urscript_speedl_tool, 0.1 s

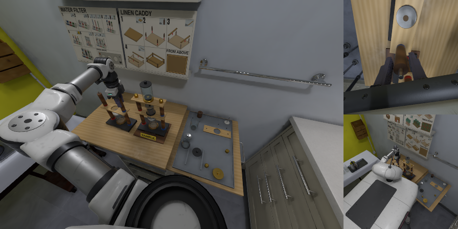R -303 449 513, 0 100 0, -1 0 100, 34. Base. Head 4 47. Camera 672, 0 73 68, 100 0 0

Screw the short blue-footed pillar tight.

speedl(in_tool([0.000, 0.000, 0.000, 0.00, 0.00, -2.09]), a=5)
rq_move(176)
set_base([0.000, 0.000, 0.00])
set_head([0.00, 0.00])
